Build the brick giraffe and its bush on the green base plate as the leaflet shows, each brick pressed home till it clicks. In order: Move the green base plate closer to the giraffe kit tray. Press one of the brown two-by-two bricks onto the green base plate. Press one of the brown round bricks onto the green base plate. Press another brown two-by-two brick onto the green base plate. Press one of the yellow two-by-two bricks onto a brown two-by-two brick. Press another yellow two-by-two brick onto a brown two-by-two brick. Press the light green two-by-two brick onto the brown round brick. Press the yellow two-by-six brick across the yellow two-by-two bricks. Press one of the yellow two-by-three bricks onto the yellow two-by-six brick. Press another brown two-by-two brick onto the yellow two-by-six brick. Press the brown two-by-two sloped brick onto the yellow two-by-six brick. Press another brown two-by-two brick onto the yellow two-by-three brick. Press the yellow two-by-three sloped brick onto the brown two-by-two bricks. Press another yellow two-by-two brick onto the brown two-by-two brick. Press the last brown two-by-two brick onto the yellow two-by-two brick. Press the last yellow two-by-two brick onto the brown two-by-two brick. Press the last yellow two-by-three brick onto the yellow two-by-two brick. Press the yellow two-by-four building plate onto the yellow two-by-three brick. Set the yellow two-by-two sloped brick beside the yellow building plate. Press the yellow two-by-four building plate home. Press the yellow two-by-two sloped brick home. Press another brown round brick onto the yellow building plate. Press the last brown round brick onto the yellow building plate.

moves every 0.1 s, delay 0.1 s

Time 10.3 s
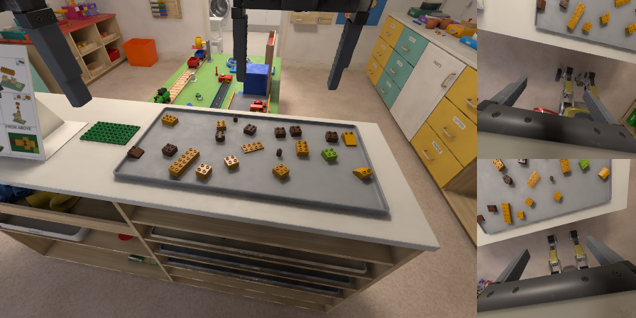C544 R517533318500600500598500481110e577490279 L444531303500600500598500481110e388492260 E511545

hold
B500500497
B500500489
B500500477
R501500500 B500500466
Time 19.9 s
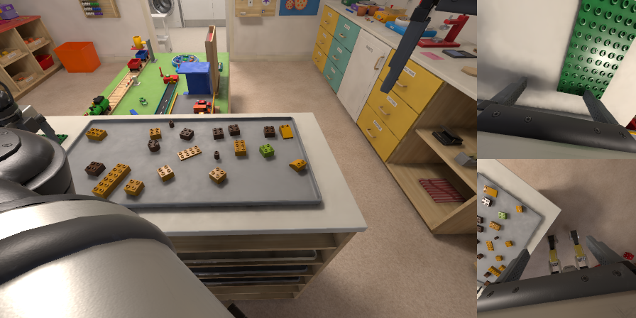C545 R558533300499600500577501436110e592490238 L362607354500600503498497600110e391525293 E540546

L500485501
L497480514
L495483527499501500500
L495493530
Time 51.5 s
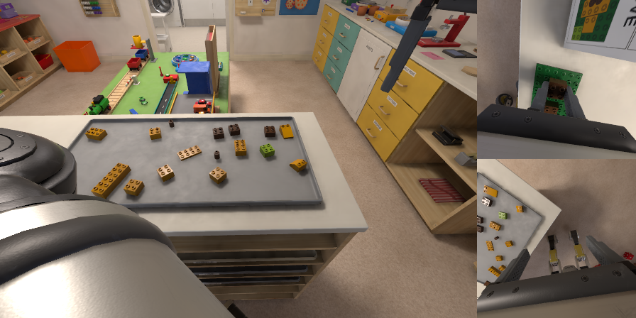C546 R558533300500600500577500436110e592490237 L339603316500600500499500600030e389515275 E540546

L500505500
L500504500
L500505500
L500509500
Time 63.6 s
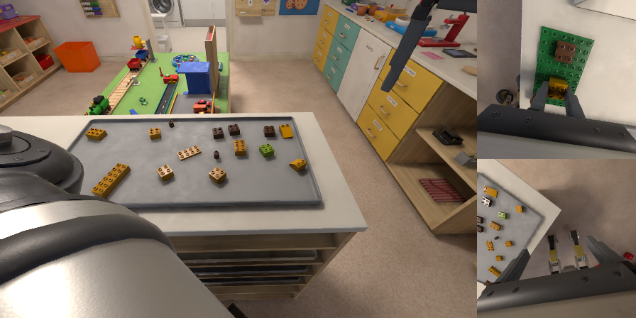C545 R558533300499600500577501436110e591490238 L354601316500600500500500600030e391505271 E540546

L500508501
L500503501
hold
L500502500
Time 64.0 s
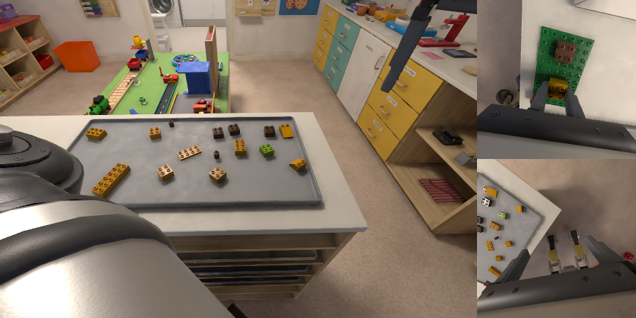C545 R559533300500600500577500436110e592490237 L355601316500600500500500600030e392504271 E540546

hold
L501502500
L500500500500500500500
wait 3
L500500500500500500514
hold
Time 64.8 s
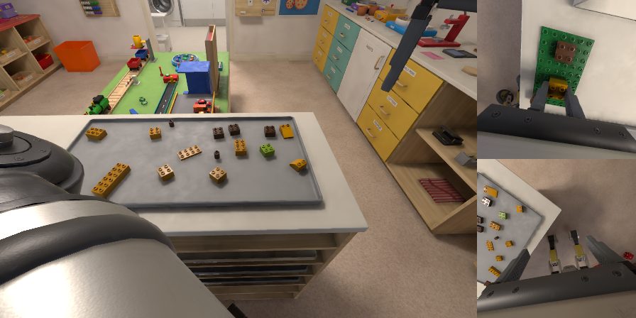C546 R558533300500600500577500436110e592490237 L355601316500600500500500600030e392504270 E540546

hold
hold
hold
L500491500
L501481501500500499500
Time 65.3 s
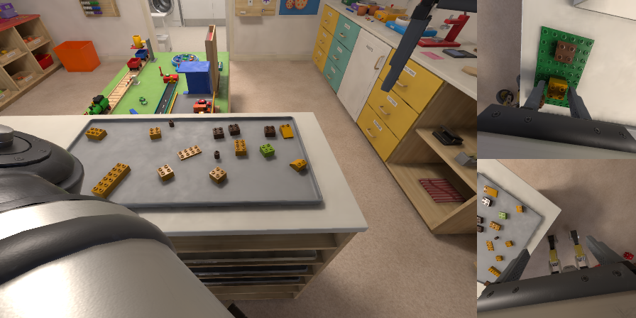C546 R558533300500600500577500436110e592490237 L355601316500600500500500600044e392504270 E540546

L511479508500499499500
L524483517500497500500
L534492525500496500500
L539499528500496500500
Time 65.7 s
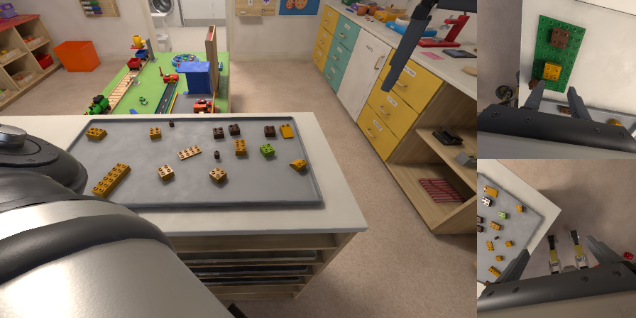C546 R559533300500600500577500436110e592490237 L362593321501600500497500600044e395498271 E540546

L541503530500496500500
L541503530500496500503
L541502531500496500500
L541502531500495500500
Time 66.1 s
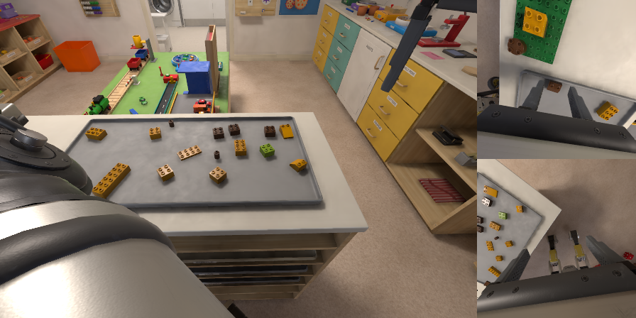C546 R558533300500600500577500436110e592490237 L380593334500600500491500600047e399494280 E540546

L541503530500495500500
L541503530501496500500
L541502530501496500500
L541502530500496499500
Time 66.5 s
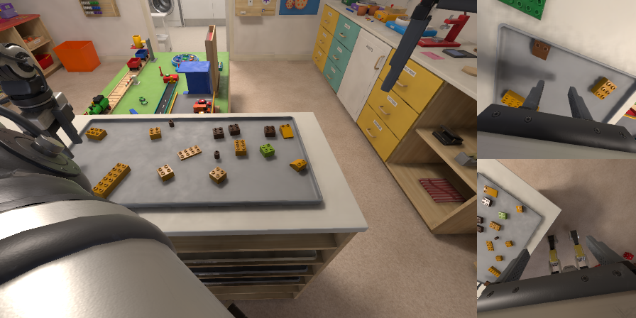C546 R558533300500600500577500436110e592490237 L398595348500600500484500599047e403493291 E540546

L541503530500495499500
L541503531500495500500
L541503530500496500500
L541502530501496500500
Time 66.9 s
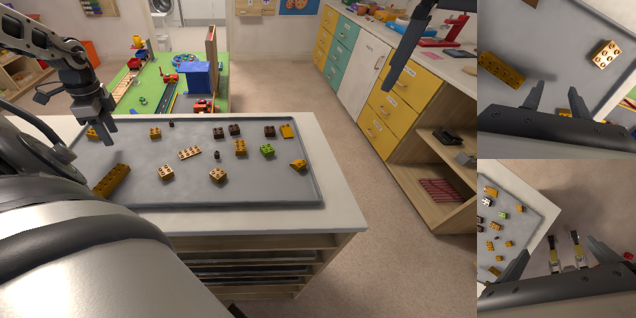C546 R558533300500600500577500436110e592490237 L416596361500600499477501597047e407497303 E540546

L539502530501496500500
L537503528501496500500
L529506522500496500500
L520508515
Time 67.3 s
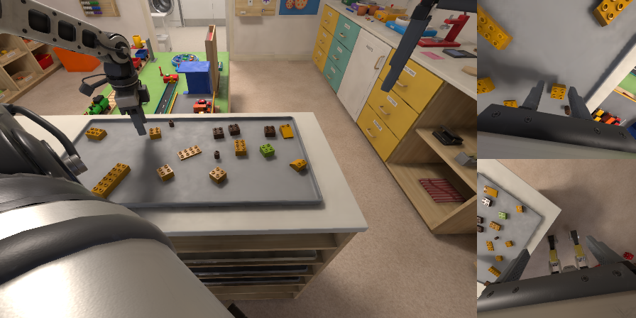C546 R558533300500600500577500436110e592490237 L432597374500600500471500596047e410505314 E540546

L511507508
hold
hold
hold
hold
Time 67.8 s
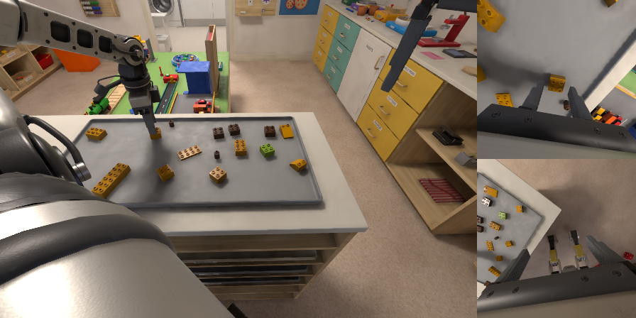C546 R559533300500600500577500436110e592490237 L436599377500600499470500595047e411511318 E540546

L500507500
L500514500501499500500
L500516500
L500513500
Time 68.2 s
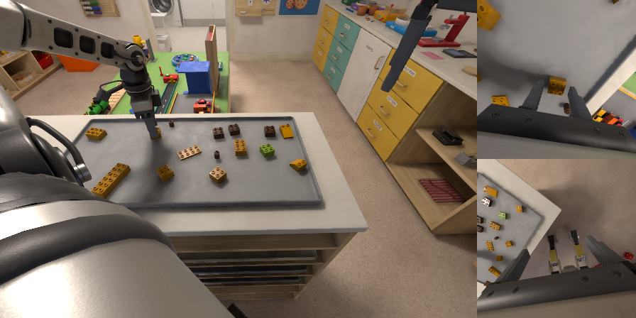C546 R559533300500600500577500436110e592490237 L436603376500600500469500595047e411513318 E540546

L500507500
hold
hold
L500500500500500500460
L500500500500500500460
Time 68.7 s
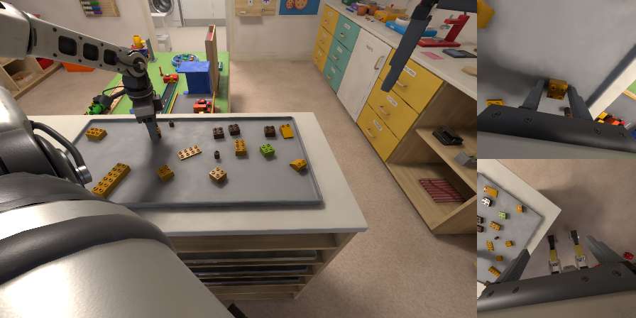C546 R559533300500600500577500436110e592490237 L436606376500600500469500595047e411515319 E540546

L500500500500500500467
hold
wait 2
L500488501
L498477499
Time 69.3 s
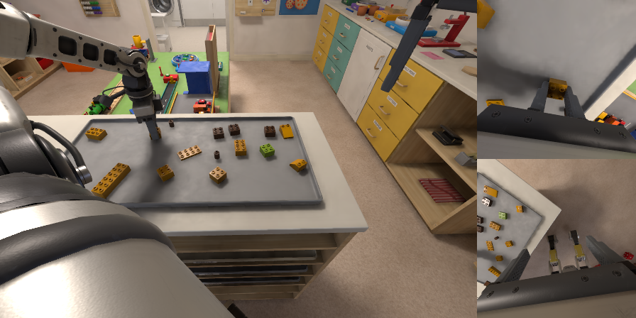C546 R559533300500600500577500436110e592490237 L436606376500600500469500595030e411515319 E540546

L487475491499501500500
L473481483499502500500
L463488478500503500500
L458494474500504500500
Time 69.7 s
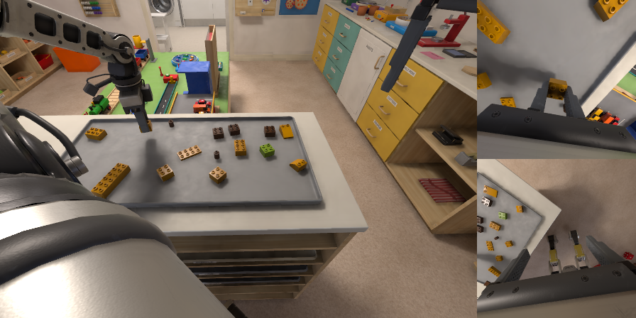C546 R559533300500600500577500436110e592490237 L430596373500600500471500596030e410506314 E540546

L456497473499504500500
L456498473499504500500
L456498473500504500500
L456498472500504501500
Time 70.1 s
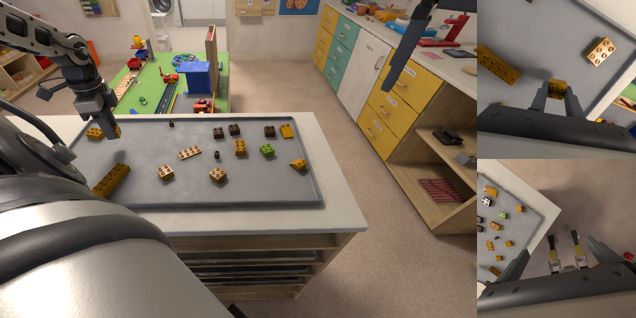C546 R559533300500600500577500436110e592490237 L412594361501600500476500597030e406498303 E540546

L456498472499504501500
L457497473499504500500
L457497474500504500500
L456497473500504501500
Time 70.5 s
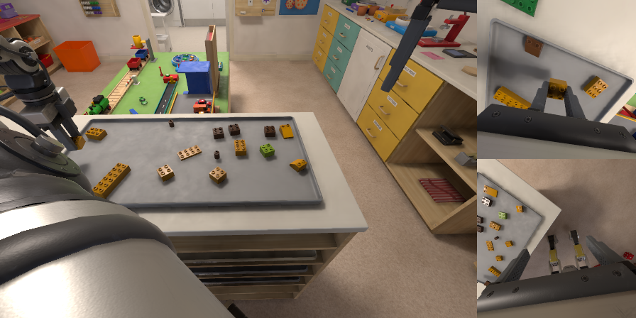C546 R559533300500600500577500436110e592490237 L392593349501600500482500598030e402495292 E540546

L456497473499504501500
L456497474500504500500
L457497474500504500500
L456497473500504501500
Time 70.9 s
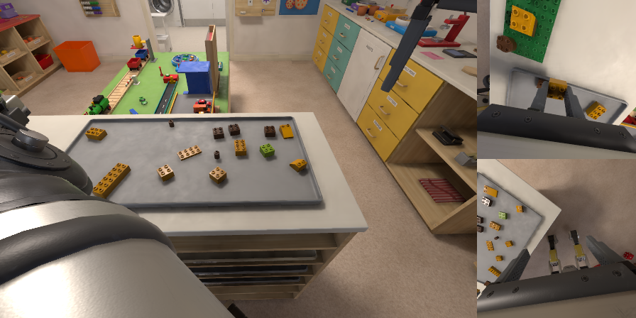C546 R559533300500600500577500436110e592490237 L373592337500600500488500599030e398496283 E540546

L457497473499504501500
L457497474500504500500
L457497474500504500500
L459498475500504500500
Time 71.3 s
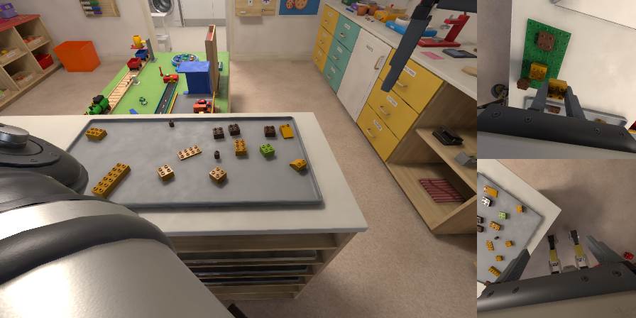C546 R559533300500600500577500436110e592490237 L354591325500600500494500600030e394501275 E540546

L468503480499503501500
L478508487499502501500
L489507494
L497504498
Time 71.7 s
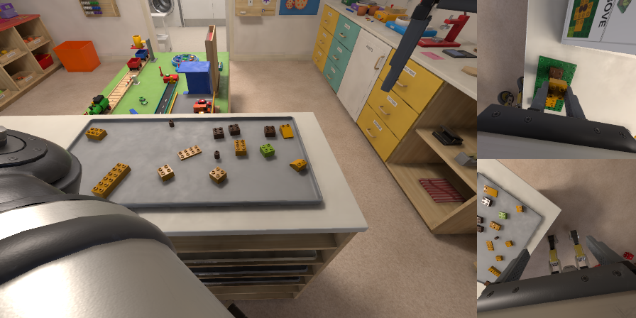C546 R559533300500600500577500436110e592490237 L340592316500600500499500600030e391509273 E540546

L500502500
hold
hold
L500500500
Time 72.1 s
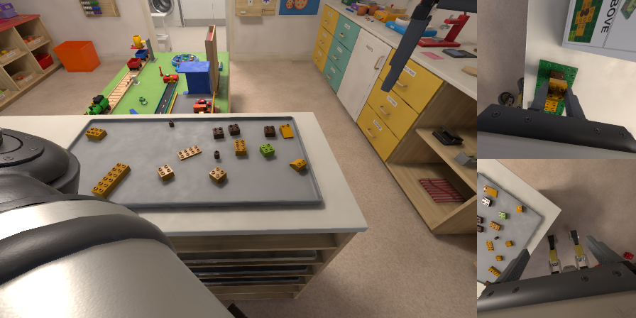C546 R559533300500600500577500436110e592490237 L339593316500600500499500600030e390510274 E540546

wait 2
L499503500
L498506499501501500500
L498509500
L499509500
L500508500
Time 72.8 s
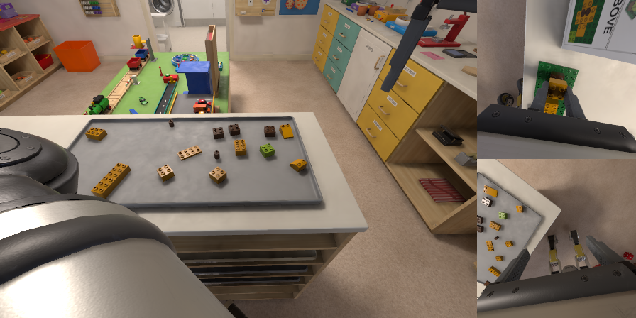C546 R558533300500600500577500436110e592490237 L338596316500600501500499600030e390512273 E540546

L500508500
L500507500
L500505500
L500504500
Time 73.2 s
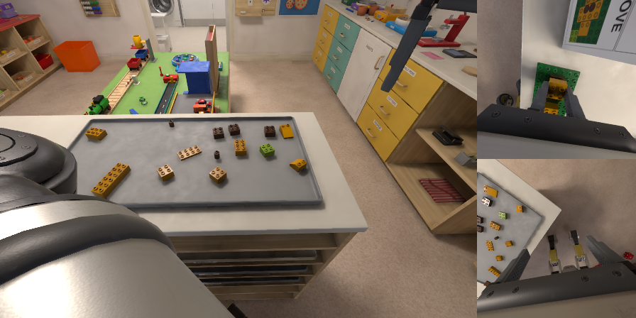C546 R558533300500600500577500436110e592490237 L338599315500600500500500600030e389513274 E540546

L500505500
L500509500
L501513500
L501512500
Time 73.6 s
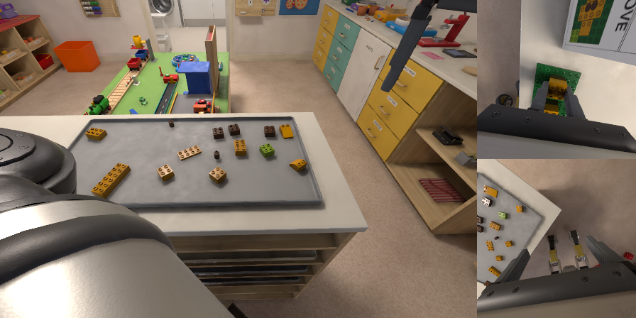C545 R558533300500600500577500436110e592490237 L338601316500600501500499600030e389515274 E540546

L501510500
L501506500
L501501500
L501500500
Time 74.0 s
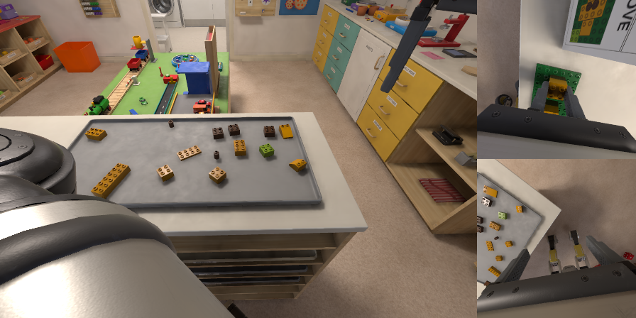C545 R558533300500600500577500436110e592490237 L338601316499600501500499600030e389515274 E540546

hold
hold
hold
L500500500500500500514
hold
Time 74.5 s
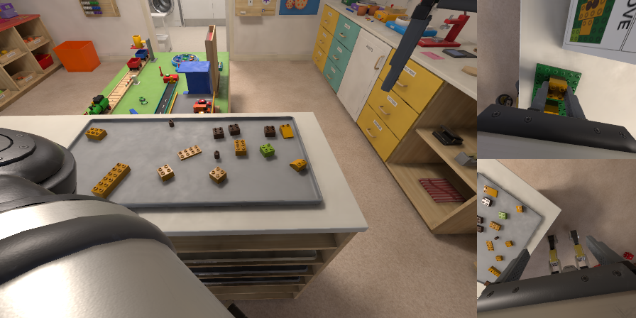C546 R559533300500600500577500436110e592490237 L339601316500600501500499600030e389514274 E540546

hold
hold
L500493500
L500481500
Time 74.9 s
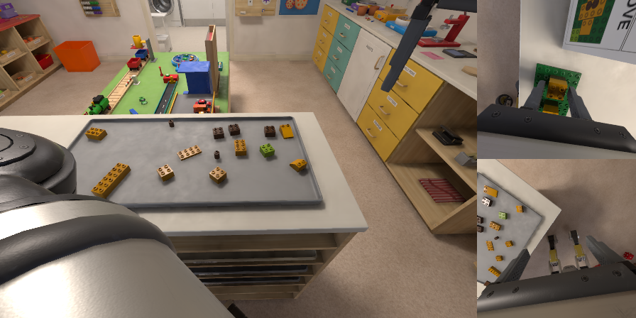C546 R558533300500600500577500436110e592490237 L339601316500600501500499600044e389514274 E540546

L509476501500499500500
L526481505500498500500
L541489509500498500500
L548496511500497500500
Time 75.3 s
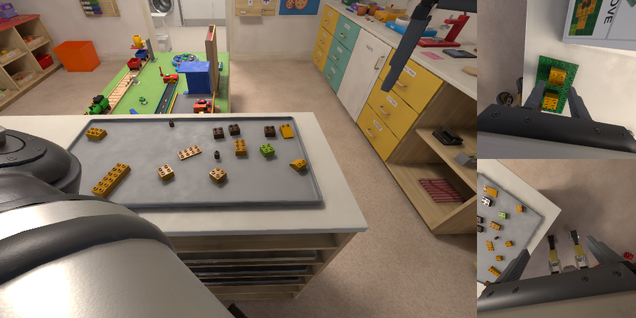C546 R558533300500600500577500436110e592490237 L344593317499600501499499600044e391506272 E540546

L551501512500497499500
L552502512500497499500
L552502511500496499500
L552501511500496500500
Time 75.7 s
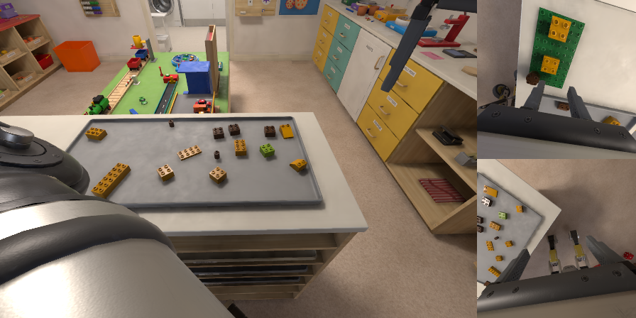C546 R559533300500600500577500436110e592490237 L366592322499600500494500600044e397494272 E540546

L552502512500497500500
L552502512500497499500
L552502511500496499503
L551501511500496499500
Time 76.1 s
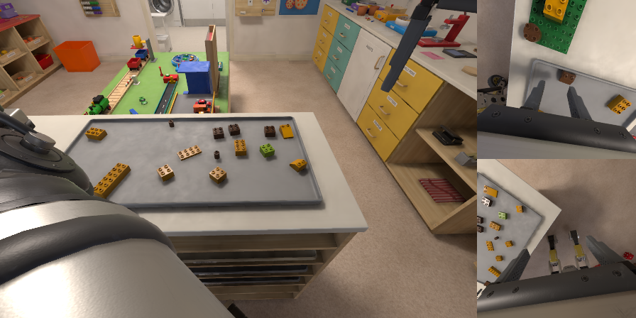C546 R559533300500600500577500436110e592490237 L389593327499600500489500599044e404486279 E540546

L551501511500497499500
L552502512500497500500
L552502512500496500500
L552502511500496499500
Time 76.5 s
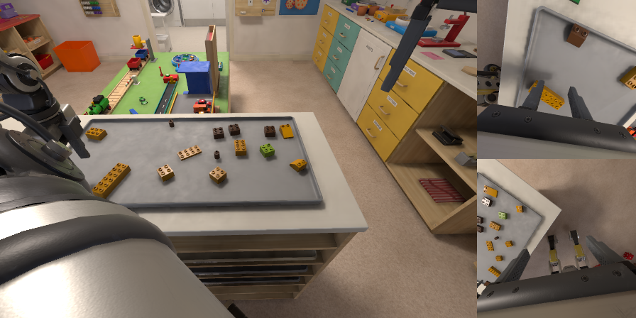C546 R559533300500600500577500436110e592490237 L411593332499600500484500599047e412481289 E540546

L551501511501497499500
L551501512500497499500
L552502512500496499500e521501524
L552502511500496499500e512507522
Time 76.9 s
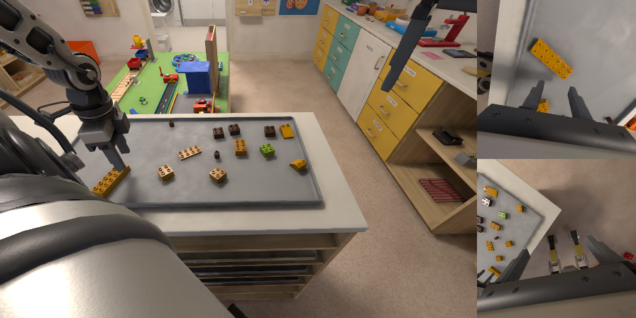C546 R558533300500600500577500436110e592490237 L434594338499600500479500598047e422479300 E540546

L552501511500497500500e503513521
L551501513501497500500e507515523
L551502513501496499500e512515525
L552501512500496499500e517515525
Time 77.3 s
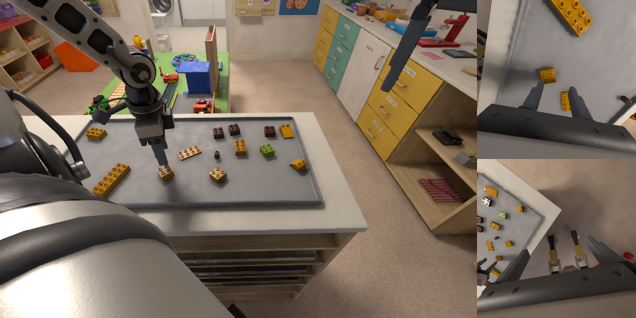C546 R559533300500600500577500436110e592490237 L457595343499600500474500597047e427483311 E540546

L552500512500496499500e524513525
L552501512500497500500e526514524
L552501512501497500500e526517524
L552501512501497499500e525520523
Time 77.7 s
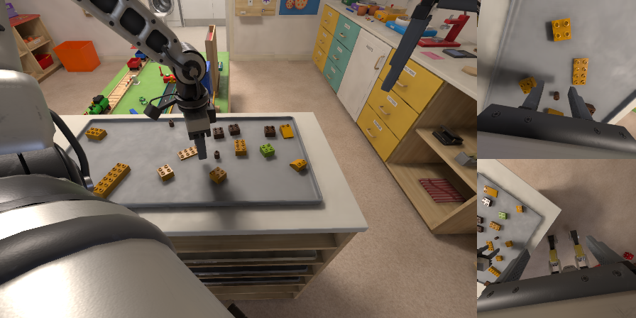C546 R559533300500600500577500436110e592490237 L480595348499600500469500595047e437489322 E540546

L552501512500497499500e529519520
L552501512500496499500e533520518
L552501512500497499500e536516514
L550501511501497499500e536516511
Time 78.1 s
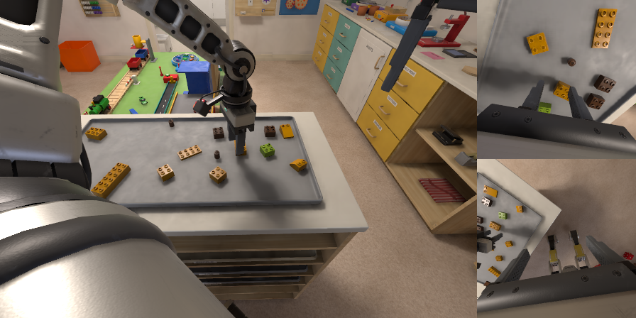C546 R559533300500600500577500436110e592490237 L502596353499600500463500593047e450498331 E540546

L542504508501498499500e532515508
L529508506500498499500
L516508504
L506504502
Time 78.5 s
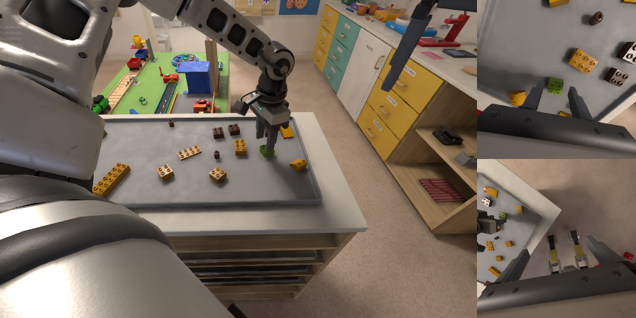C546 R558533300500600500577500436110e592490237 L520598357499600500460500592047e464504335 E540546

hold
hold
L500500500
hold
L500504500
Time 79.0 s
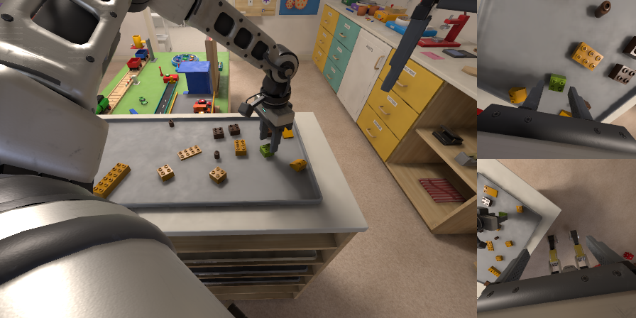C546 R558533300500600500577500436110e592490237 L522599358500600500459500591047e466505335 E540546

L500511501
L499515501500501500500
L499515501
L500511500
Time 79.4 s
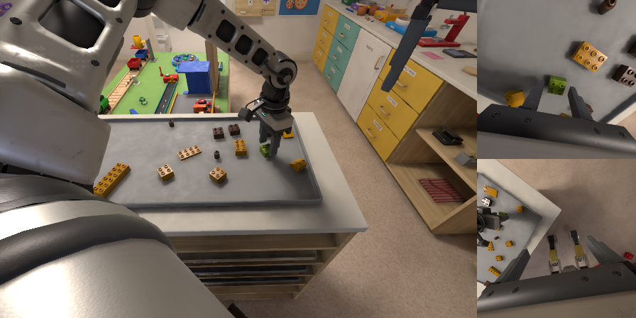C546 R559533300500600500577500436110e592490237 L522603358500600500460500592047e467507336 E540546

hold
hold
L500500500500500500460
L500500500500500500460
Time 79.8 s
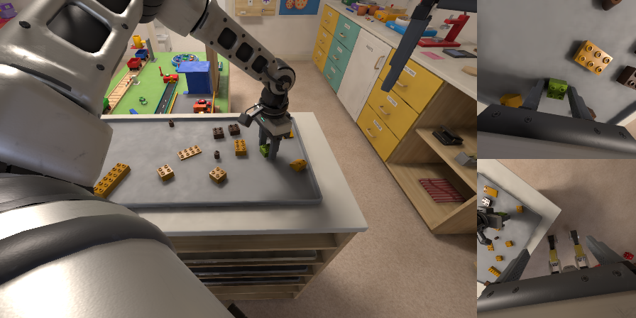C546 R559533300500600500577500436110e592490237 L522606358500600500460500592047e468508337 E540546

L500500500500500500464
hold
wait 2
L500488500
L497476499
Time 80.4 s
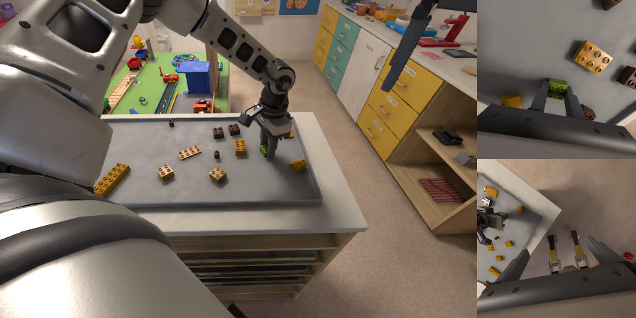C546 R559533300500600500577500436110e592490237 L522606358500600500460500592030e468508336 E540546

L484475495500501500500
L469481491500502500500
L457489487500503500500
L452495485500504501500e451495492
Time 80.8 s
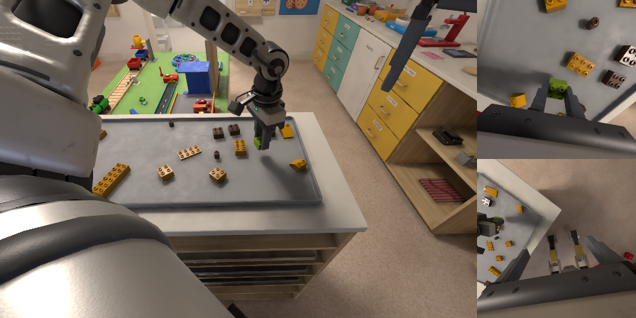C546 R558533300500600500577500436110e592490237 L515596356501600500462500592030e458502334 E540546

L451498484499504501500
L450498484499504501500
L450498484500504500500
L450498485500503501500
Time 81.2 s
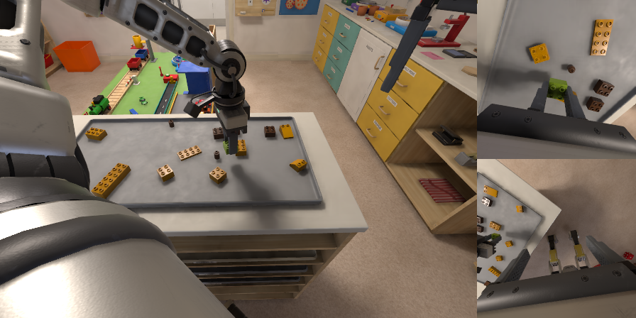C546 R559533300500600500577500436110e592490237 L493595349500600500467500595030e436501329 E540546

L456499487500503501500
L463499488500503501500e465508476
L465499488500503501500e482483475
L459498488500503501500e490465470
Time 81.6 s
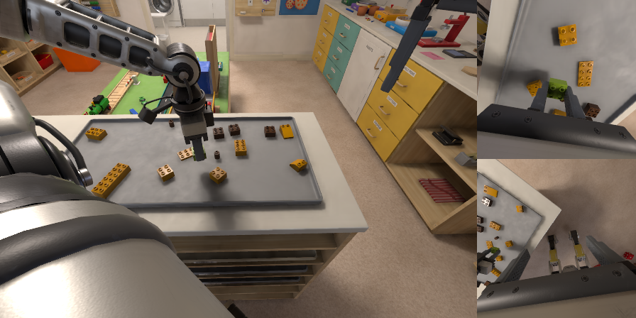C546 R559533300500600500577500436110e592490237 L475594342501600500472500596030e414507318 E540546

L453497487500503501500e491464464
L450498485500503501500e490470462
L449498484499503501500e491475461
L449498484499503500500e493479462
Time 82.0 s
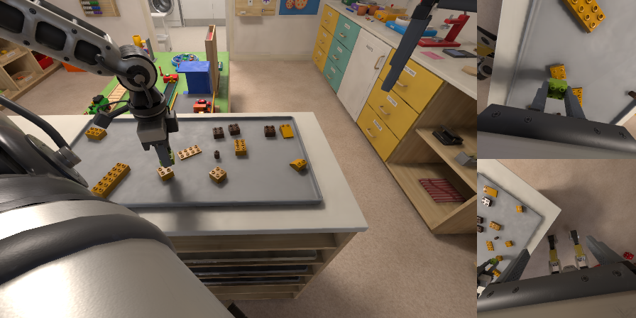C546 R559533300500600500577500436110e592490237 L455593336500600501477499597030e410493303 E540546

L450498484500504500500e493484463
L450498484500504501500e493489464
L449498484499504501500
L450498484499504501500
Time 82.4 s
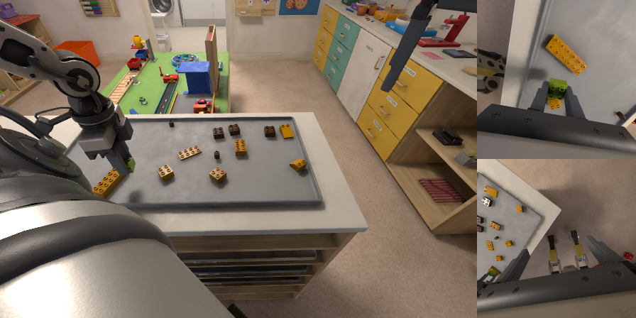C546 R558533300500600500577500436110e592490237 L433592329501600501483499598030e406486286 E540546

L450498484500504501500e496497470
L450498484500504501500e496499472
L452498485500504500500e494504474
L460499487499503500500e494506479
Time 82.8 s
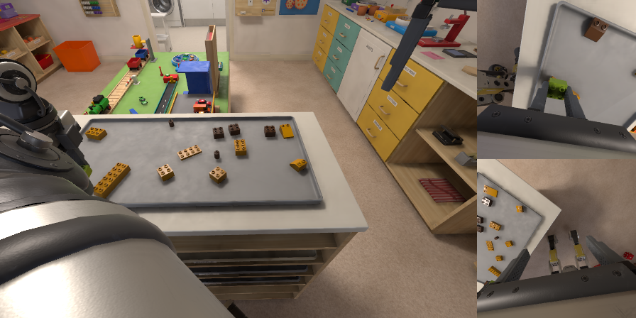C546 R559533300500600500577500436110e592490237 L411591322500600500488500599030e404485272 E540546

L470499490499502500500e500500491
L475499492500502500500e515483513
L471499491500503501500e520478522
L460498489500503502500e508491510
